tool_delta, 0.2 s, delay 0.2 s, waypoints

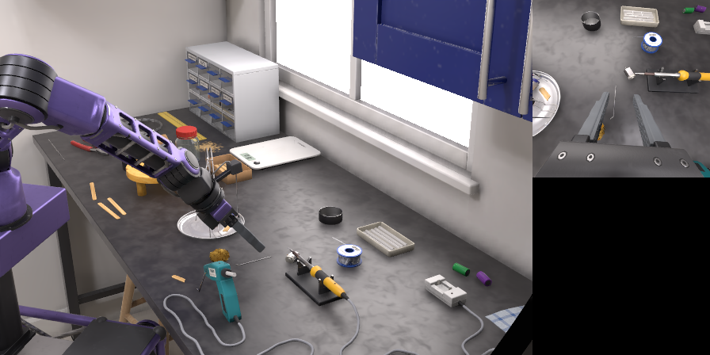R -44 732 1359, 56 78 26, 43 0 -90, 44. Camera 792, -1 40 92, 100 2 0

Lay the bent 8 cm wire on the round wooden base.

R498496505501499499492
